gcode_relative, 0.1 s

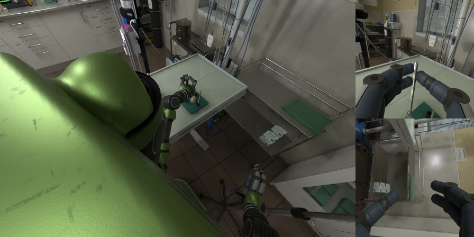R 408 -72 127, 90 40 -17, 16 7 99, 49, tips 0 -34 145, 12 33 146, -12 33 146. L 509 507 235, 70 70 -11, 71 -71 0, 1, tips 0 9 145, 12 -8 147, -12 -9 147. Base. Head 52 57. Camera 74 56 742, 34 43 -83, 79 -62 0

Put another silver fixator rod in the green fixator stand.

T2 G91 G1 X14.2 Y-1.1 Z-4.4 A0.0 B0.0 C-4.1 S0.0
